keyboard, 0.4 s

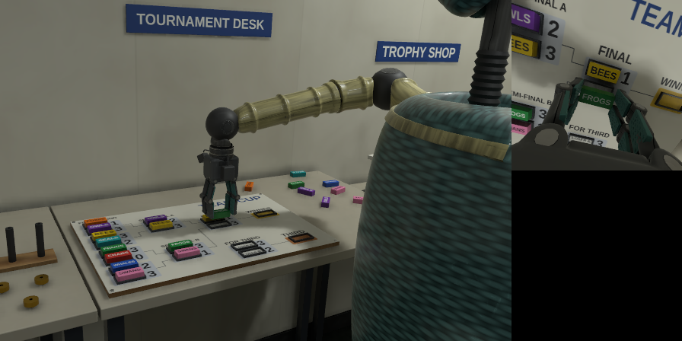R -73 492 1246, 0 100 0, 86 0 50, 55. Base. Camera 545, 2 29 96, 100 -5 0

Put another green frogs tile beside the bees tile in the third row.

> d1 f2 x11
